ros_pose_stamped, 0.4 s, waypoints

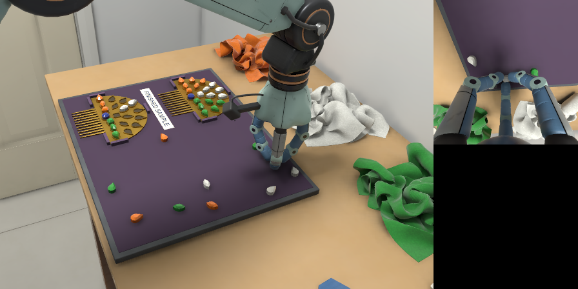R 639 86 834, 0 0 -100, 58 81 0, 10, tips 0 -13 146, 11 7 146, -11 6 146. Base. Camera 278 -388 1335, 36 69 -63, 90 -43 3
pose: {position: {x: 0.6385, y: 0.0857, z: 0.8336}, orientation: {x: 0.304, y: 0.953, z: 0.000, w: 0.001}}
gripper: {position: 0.0097}
thumb: {thumb_x: 0.0000, thumb_y: -0.0128, thumb_z: 0.1464}
index: {index_x: 0.0114, index_y: 0.0067, index_z: 0.1464}
middle: {middle_x: -0.0109, middle_y: 0.0063, middle_z: 0.1462}
base: {forward: 0.0000, left: 0.0000, turn_left: 0.000}

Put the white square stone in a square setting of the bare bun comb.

pose: {position: {x: 0.6241, y: 0.1028, z: 0.8588}, orientation: {x: 0.315, y: 0.949, z: 0.000, w: 0.001}}
gripper: {position: 0.0000}
thumb: {thumb_x: 0.0000, thumb_y: -0.0118, thumb_z: 0.1462}
index: {index_x: 0.0090, index_y: 0.0049, index_z: 0.1451}
middle: {middle_x: -0.0084, middle_y: 0.0046, middle_z: 0.1448}
